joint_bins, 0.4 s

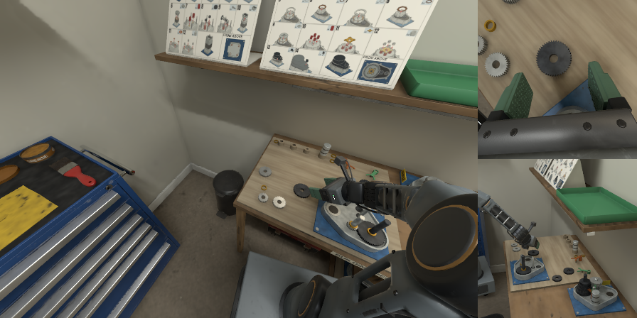R joints 22 1 136 66 46 62, 428 -16 902, 49 51 -71, 73 -69 0, 73. Torso joints 379. Base. Camera 17 189 1408, 67 19 -72, 28 -96 0

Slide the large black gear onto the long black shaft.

95 147 124 163 102 116 198 128 128 128 128
